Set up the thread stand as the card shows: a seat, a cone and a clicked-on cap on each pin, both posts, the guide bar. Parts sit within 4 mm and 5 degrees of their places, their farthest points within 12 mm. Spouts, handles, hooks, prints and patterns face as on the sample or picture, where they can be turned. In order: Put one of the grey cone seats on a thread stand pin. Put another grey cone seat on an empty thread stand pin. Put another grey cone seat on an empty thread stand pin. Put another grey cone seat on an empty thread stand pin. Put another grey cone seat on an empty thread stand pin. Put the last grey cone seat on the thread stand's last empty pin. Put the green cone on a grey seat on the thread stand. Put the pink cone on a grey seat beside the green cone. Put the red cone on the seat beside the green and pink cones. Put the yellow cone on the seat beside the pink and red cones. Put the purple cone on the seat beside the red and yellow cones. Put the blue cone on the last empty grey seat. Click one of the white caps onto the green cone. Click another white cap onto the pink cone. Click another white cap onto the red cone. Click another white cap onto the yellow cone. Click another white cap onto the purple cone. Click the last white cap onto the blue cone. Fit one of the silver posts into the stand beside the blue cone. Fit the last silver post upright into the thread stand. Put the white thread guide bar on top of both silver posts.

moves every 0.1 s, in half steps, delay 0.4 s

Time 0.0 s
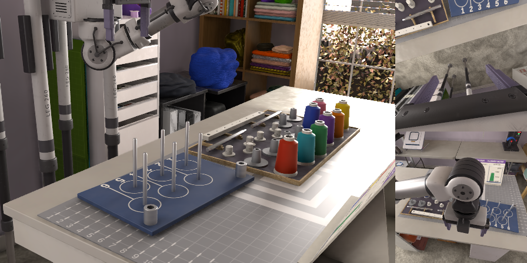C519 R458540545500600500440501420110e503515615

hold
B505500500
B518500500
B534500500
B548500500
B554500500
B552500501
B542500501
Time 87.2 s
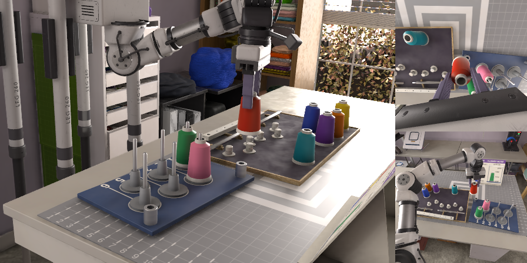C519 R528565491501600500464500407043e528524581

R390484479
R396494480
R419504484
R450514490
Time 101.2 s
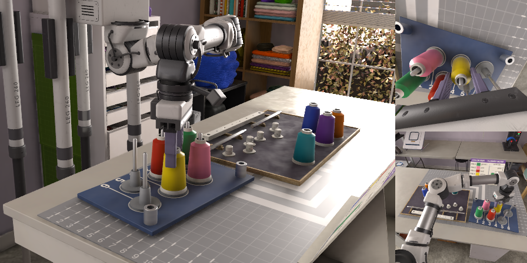C519 R491589464500600500481500402043e517535551

R500480500
R503458502
R508432507
R521420519
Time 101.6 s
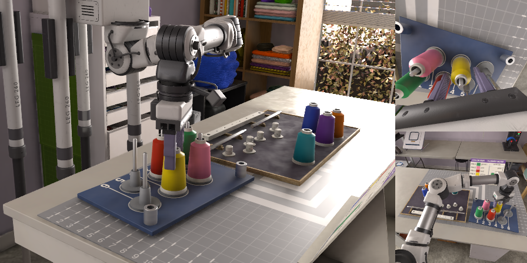C519 R491589464500600500481500402057e517535551

R539426536
R560450553
R577478567e535480571
R584498574e541492581
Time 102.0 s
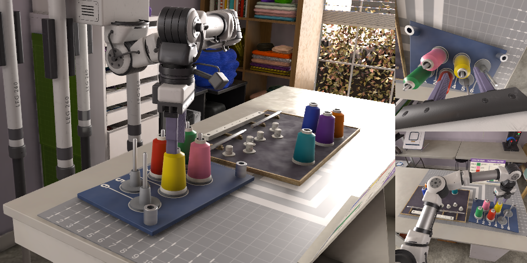C519 R492579465500600500481500402057e516532552

R588506576
R588508576
R588508576
R587508578
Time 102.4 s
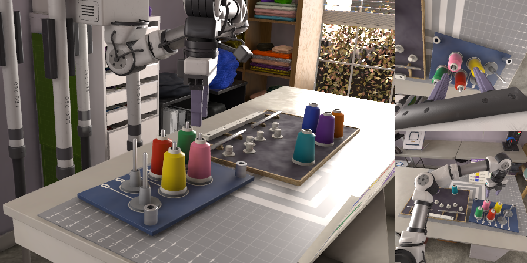C519 R505570476500600500481500402057e521526562

R587508578
R587508578
R588508576
R588508576
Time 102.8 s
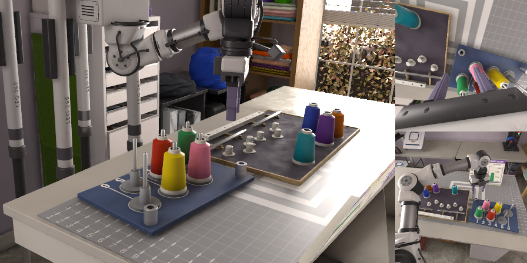C519 R523572492500600499481499402057e529527580

R586508575
R586508575
R587508578
R587510578
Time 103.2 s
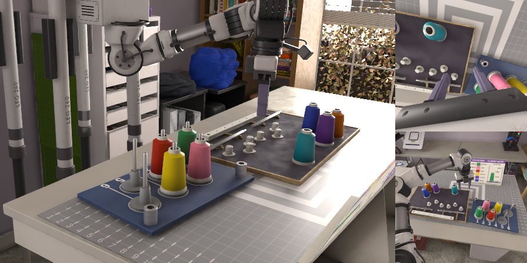C519 R541573508500600499481499402057e533530595

R587508578
R588508576
R588510576
R583512573
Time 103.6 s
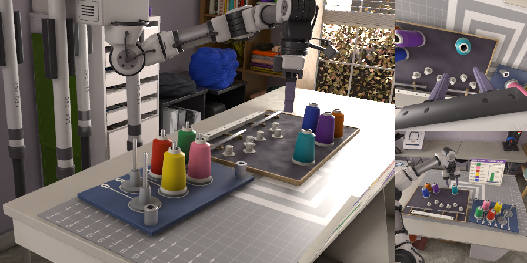C519 R559575523500600499481499402057e534533608

R577512567
R561512554
R542512536
R521510519
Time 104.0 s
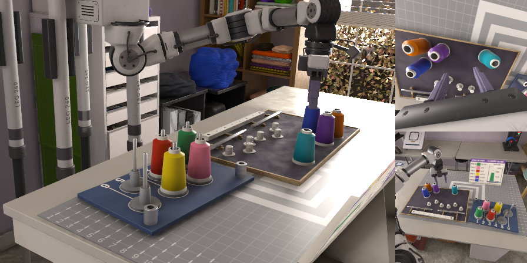C519 R577577538500600500481499402057e535535616

R509506508
hold
hold
hold
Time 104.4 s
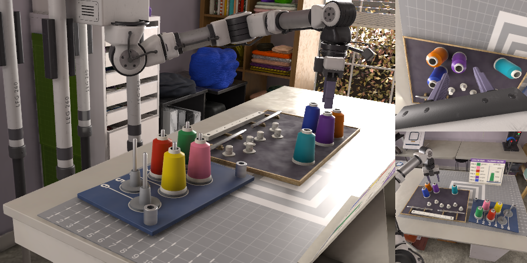C519 R589579548500600500481500402057e535538619

R498510499
R498522499
R500540500
R501550498
R501546498
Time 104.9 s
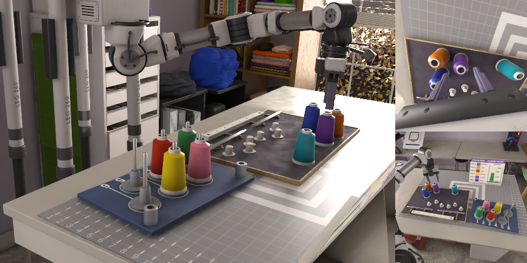C519 R589580549500600500481500402057e535538619

R500532500
R500516500
R500506500
hold
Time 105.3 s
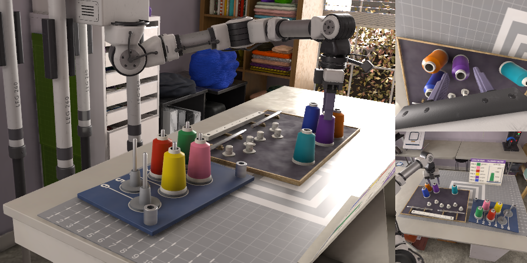C519 R589588548500600500481500402057e535541621

R500500500500500500460
R500500500500500500460
R500500500500500500460
R500500500500500500460
R500500500500500500490
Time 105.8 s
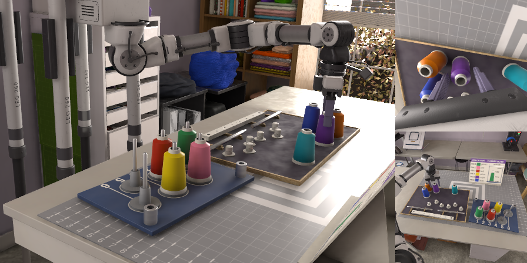C519 R589591549500600500481500402057e536544621

R500500500500500500490
R500498500500500500490
R498486499
R495472497
R482450487
R466434476
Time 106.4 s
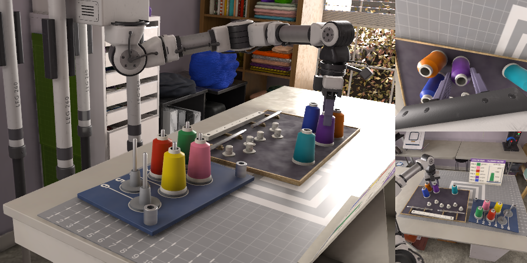C519 R589591549500600500481500402042e536544621

R442430460
R426440448
R416456441
R411466438e494466474
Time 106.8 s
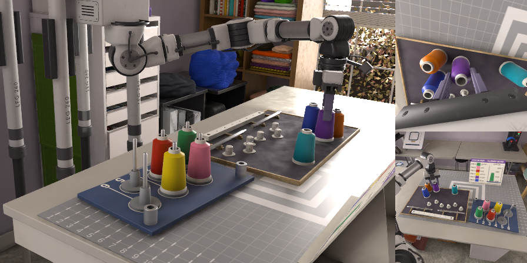C519 R588586548500600500481500402042e535541621

R408474436e494472474
R406478435
R406482435
R408482436
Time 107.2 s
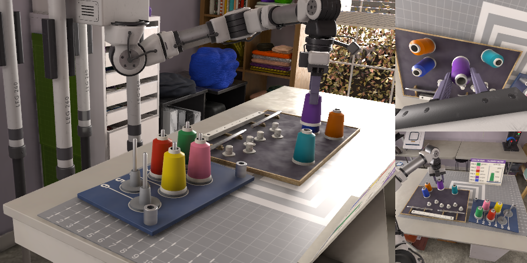C519 R574574538501600500481500402042e534534617

R408482436
R406482435
R406482435
R406482435
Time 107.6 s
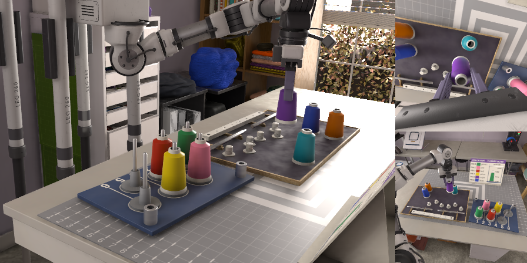C519 R555569525501600500481500402042e533529611

R406482435
R406484435
R408484436
R408482436e479494424
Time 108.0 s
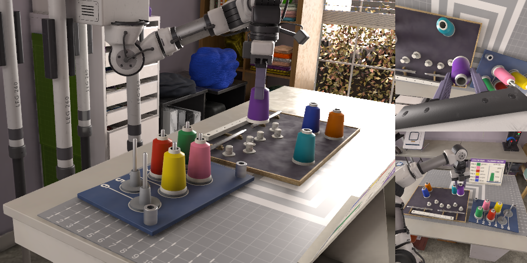C519 R536566512501600500481500402042e532525601

R408482436e479506416
R407482433
R408484436
R406484435
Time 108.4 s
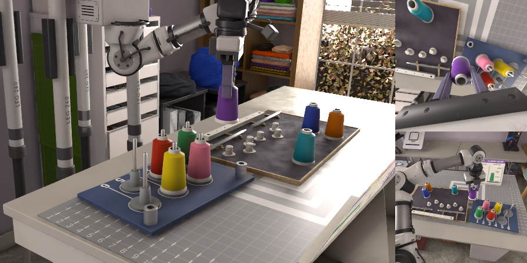C519 R516562499500600500481500402042e528521587

R406486435
R408490436
R415500440
R426508448
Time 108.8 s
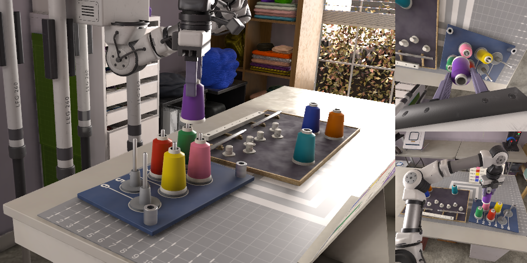C519 R497559485500600500481500402042e522521570

R449516464
R472520480
hold
R497506501
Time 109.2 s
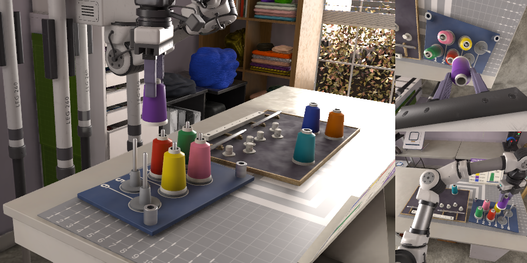C519 R478557472501600500481500402042e511519554

hold
hold
R503510499
R504528500
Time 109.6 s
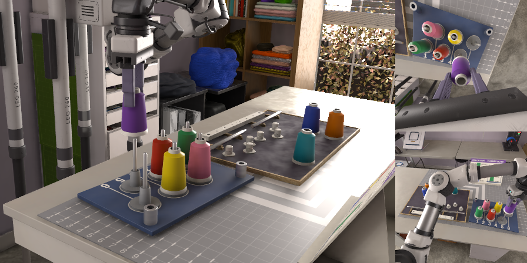C519 R471560467501600500481500402042e507521548

R503554502
R500574500
R500580500
R500578500
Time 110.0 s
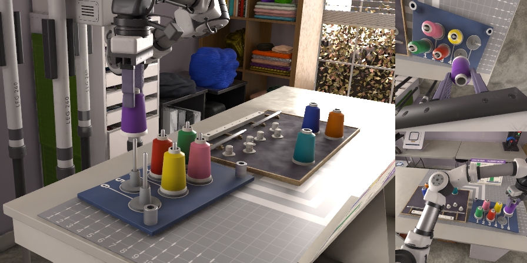C519 R471561467501600500481500402042e508521548

R500568500
R500560500
R500544500
R500530500
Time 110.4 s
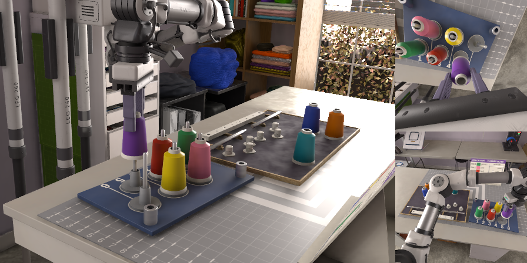C519 R471575468501600500481500402042e511527548

R500514500
hold
R500500500
hold
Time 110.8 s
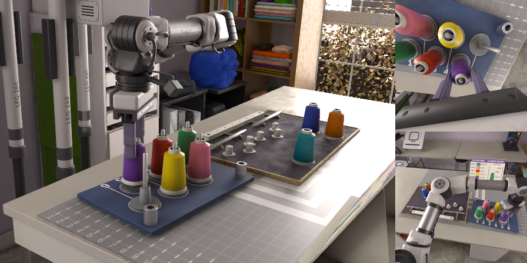C519 R471587468500600500481500402042e514533548

R500500500502500501515
hold
hold
hold
R500498500
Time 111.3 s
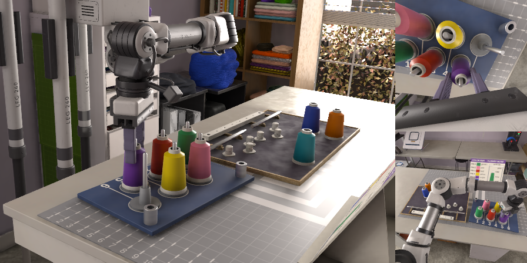C519 R471589468500600500481500402042e514534548

R500488500
R502472501
R506446506
R514426512
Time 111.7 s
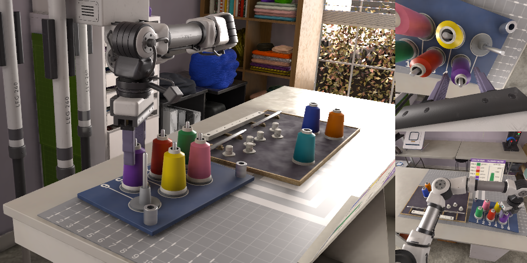C519 R471589468500600500481500402057e514534548

R533424531
R555436550
R572456567
R580474574e546482589
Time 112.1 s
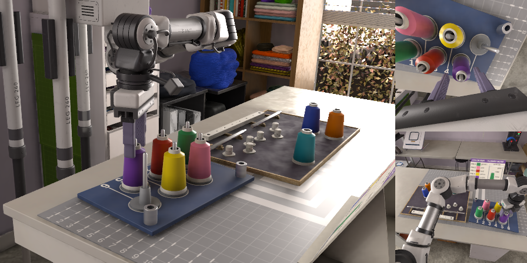C519 R472583468500600500481500402057e513531548

R584490578
R584500578
R584508578
R586508579
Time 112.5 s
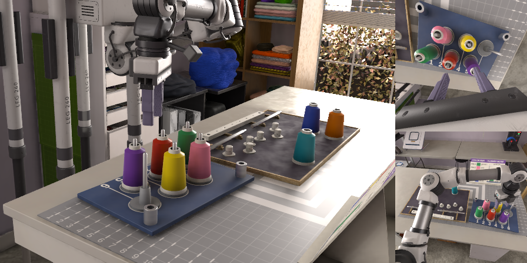C519 R482570477500600500481500402057e518525559

R586508579
R584508578
R585510577
R585508577
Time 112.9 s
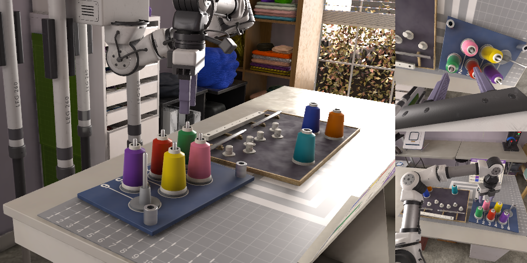C519 R499569493500600500481500402057e527525578

R584510578
R584508578
R584508578
R584508578
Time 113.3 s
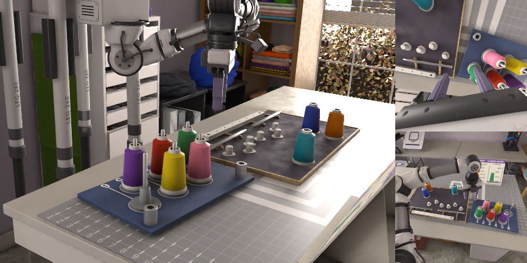C519 R517571509500600500481500402057e533528597

R584510578
R585508577
R585508577
R584508578
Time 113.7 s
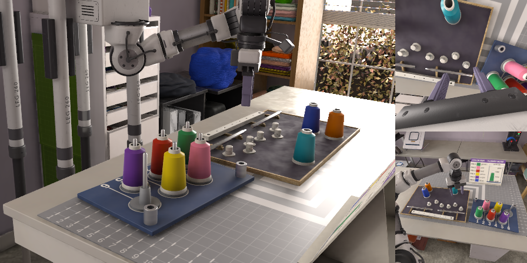C519 R534573525500600500481500402057e534533613

R584510578e485504551
R586510579e479482545
R584508578e480482539
R582508577499500497500e488500532
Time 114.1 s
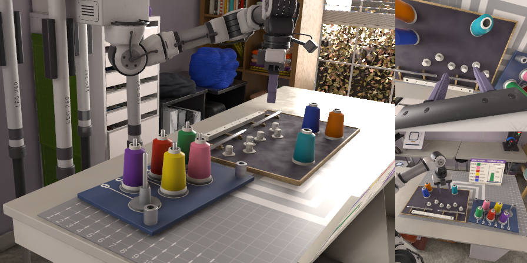C519 R552574540500600500481500402057e533537626

R578512573e493508524
R570514563e495510518
R550514545e499512509
R531512527
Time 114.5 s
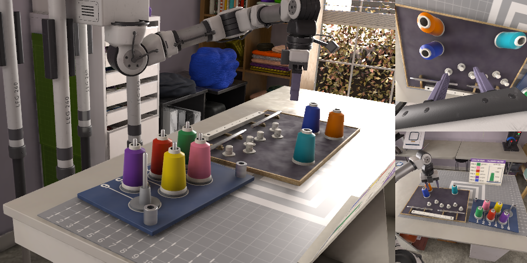C519 R569576556499600500481500402057e529535636

hold
R504502505
hold
hold
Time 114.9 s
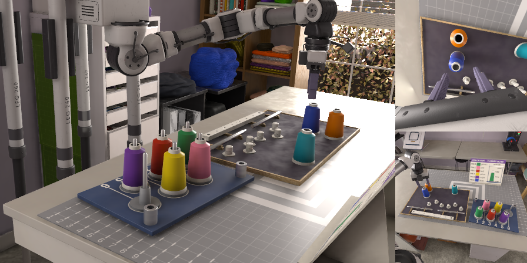C519 R583579569500600500481500402057e529538640

R501510498
R501522498
R501542498
R500552500
R500548500
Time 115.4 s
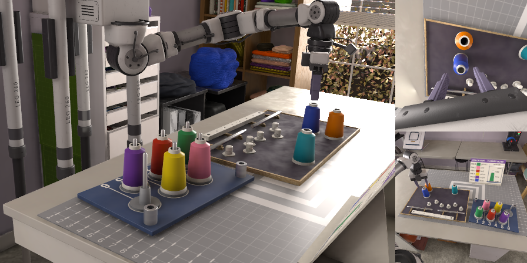C519 R585580571500600500481500402057e529538640

R500530500
R499516502
hold
hold
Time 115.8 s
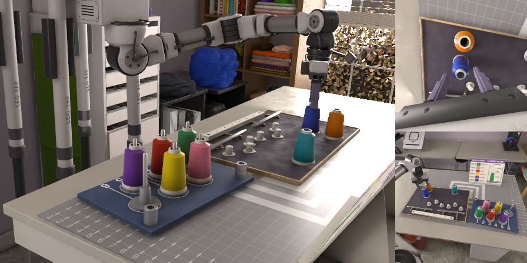C519 R585587571500600500481500402057e529542641

R501498498500500500460
R501498498500500500460
R500500500500500500460
hold
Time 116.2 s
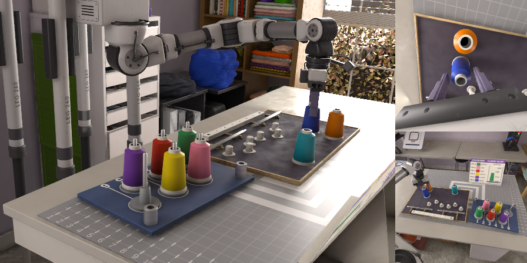C519 R585591571500600500481500402057e529544642

R500500500500500500460
R500500500500500500490
R500498500500500500490
R498486499500500500490
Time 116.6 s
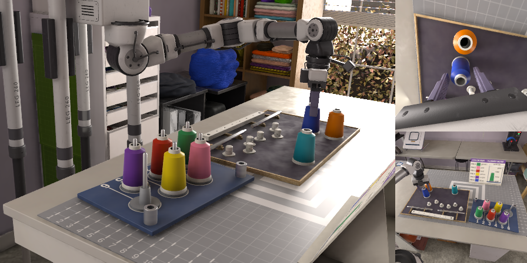C519 R585591571500600500481500402052e529544641

R496470495
R483448481
R470432464
R450432442
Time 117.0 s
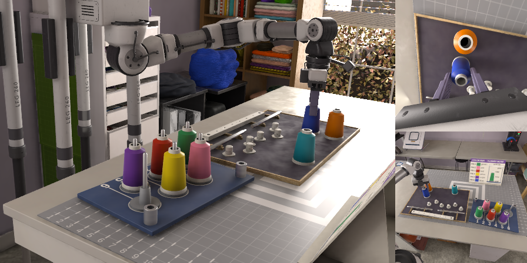C519 R585591571500600500481500402043e529544642

R436444426
R429458415
R425468413
R424476411
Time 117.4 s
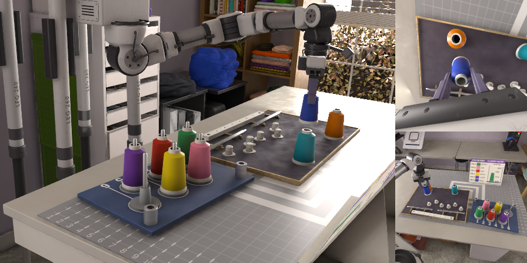C519 R581580566500600500481500402043e529539639

R423482410
R423484410
R422484411
R423482412
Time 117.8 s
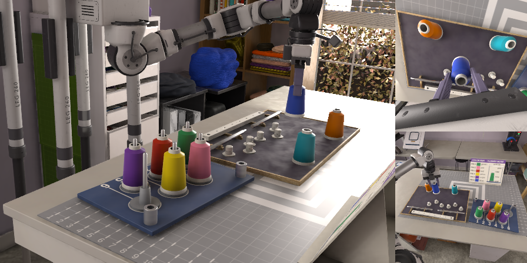C519 R566572549501600500481500402043e530533631

R424484411
R423484410
R423484410499500502500
R422484411e489478415
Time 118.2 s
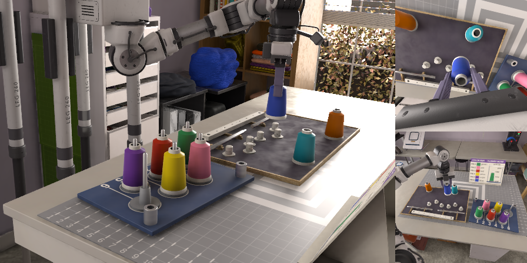C519 R550568531501600500481500402043e532529619

R424484411
R424484411
R423484410
R422484411
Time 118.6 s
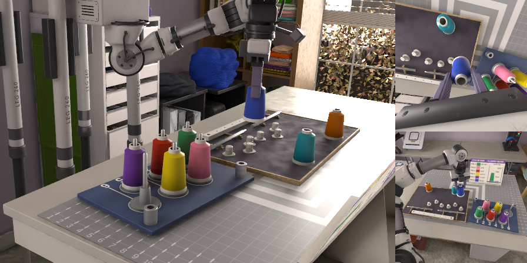C519 R534565512500600500481500402043e532525603

R423484412
R423484412
R424484411
R423484410
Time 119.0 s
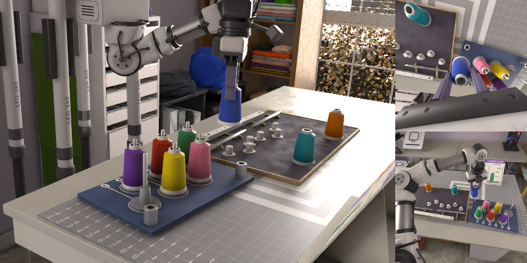C519 R518562494500600500481500402043e528522585

R422484411
R422486411
R423492412
R430502416
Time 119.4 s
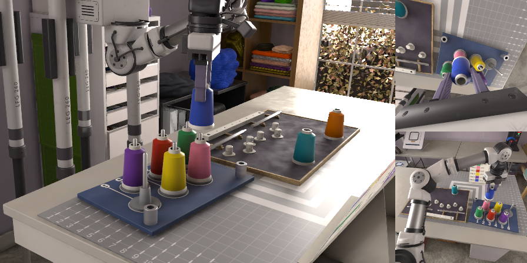C519 R502559476500600500481500402043e519520565

R437510425
R457518450
R478520474
R494514490
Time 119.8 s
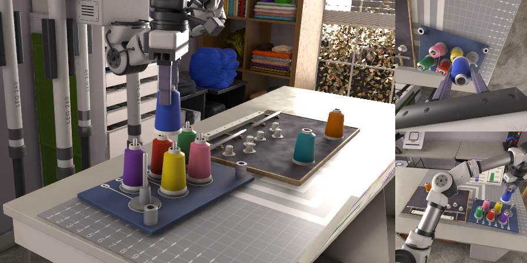C519 R486557458500600500481500402043e505521546

hold
hold
hold
R502500501
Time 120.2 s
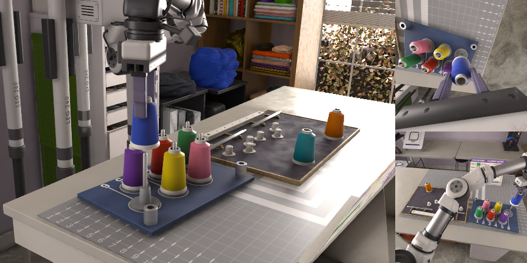C519 R478560449500600500481500402043e494524535

hold
R501500503
R501500503
hold
hold
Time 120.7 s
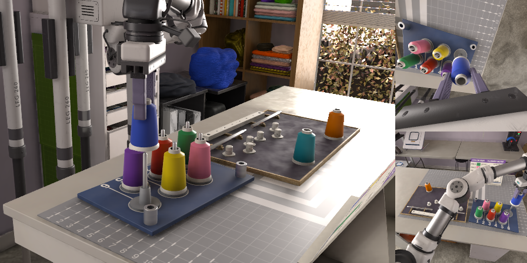C519 R478560448500600500481500402043e494525535

hold
R500512500
R500528500
R503554499
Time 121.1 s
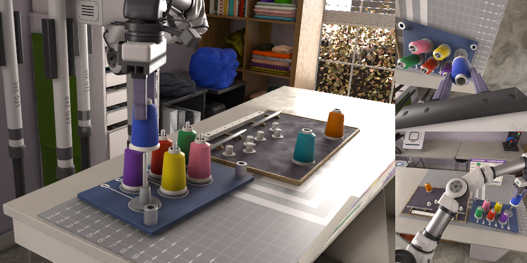C519 R479560449500600500481500402043e494525535

R501574498
R500582500
R500578500
R500568500e517522503
R500560500
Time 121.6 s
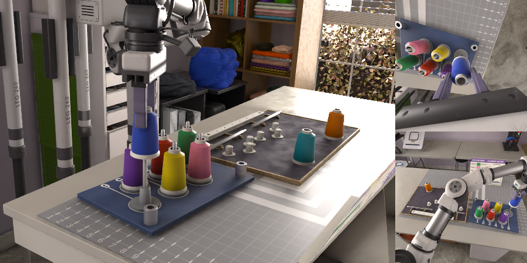C519 R479566449500600500481500402043e497527535

R500544500
R500530500
R500514500
hold
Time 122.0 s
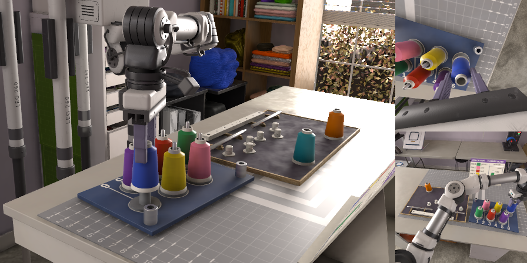C519 R479582449500600500481500402043e501533536

hold
R500502500500500500514
hold
hold
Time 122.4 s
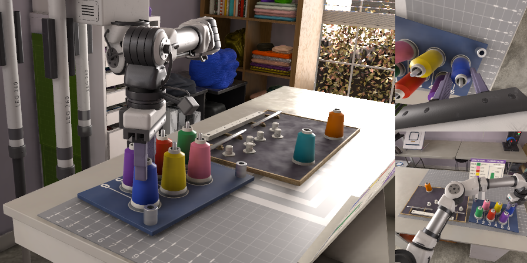C519 R479589449500600500481500402043e503536536

hold
hold
hold
R500492500
R500480500
